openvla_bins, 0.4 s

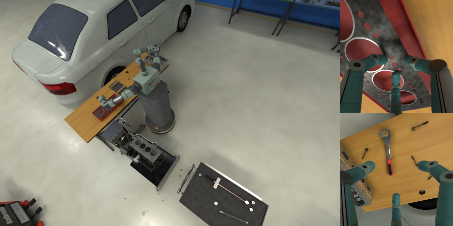R -439 -734 2180, 9 49 87, -99 9 5, 89, tips 0 -52 146, 46 27 147, -45 26 147. L -900 -85 2109, 4 45 89, 78 54 -31, 35, tips 0 24 145, 22 -14 146, -22 -14 146. Base. Camera 2515, -9 -49 -87

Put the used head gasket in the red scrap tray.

128 128 128 128 128 128 159 128 128 128 128 128 128 128 128 128 127 136 146 128 125 128 37 128 128 128 128 128 128 128 128 128 128 128 128
